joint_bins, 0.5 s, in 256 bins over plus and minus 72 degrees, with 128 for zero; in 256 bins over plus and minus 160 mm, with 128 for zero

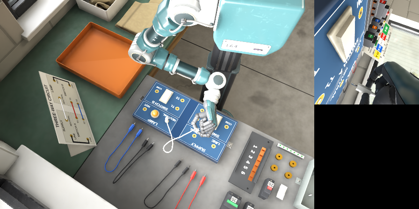R joints -8 33 -80 109 102 84 -153, 259 -77 86, 68 -64 -36, 69 72 2, 1, tips 18 35 106, 19 58 107, 7 45 62, -10 44 55, -22 43 50. Torso joints 882. Base. Camera 634 -103 1113, -41 -13 -90, -21 98 -5

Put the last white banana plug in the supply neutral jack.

129 127 129 121 126 128 130 0 128 128 128 128 128 128 128 128 128 128 128 128 128 128 128 128 128 128 128
